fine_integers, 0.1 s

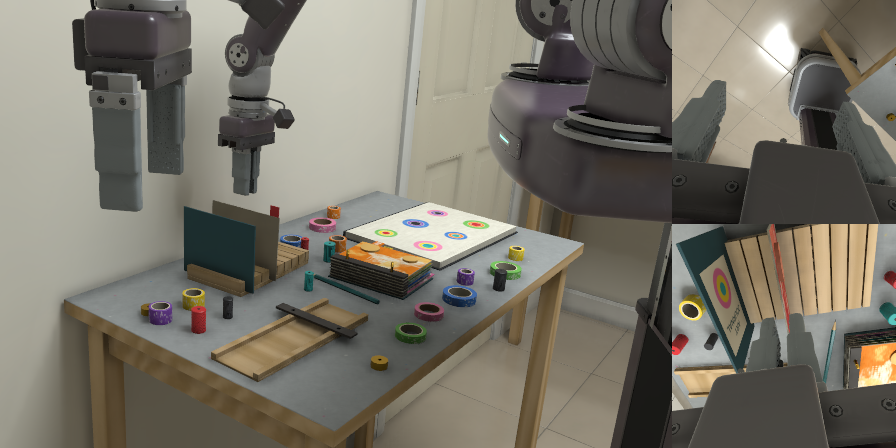R 517 -326 162, 1 3 -100, -45 -89 -3, 11. L 466 339 361, 0 0 -100, 0 -100 0, 94. Base. Camera 284 873 515, 6 -95 -32, -99 -8 6
51692,-32592,16249,-30254,7227,-38,1096,46552,33873,36111,31408,0,-26,9400,0,0,0

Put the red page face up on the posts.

51670,-32650,15654,-30253,7231,-53,1096,46562,33868,36104,31407,-1,-16,9400,0,0,0
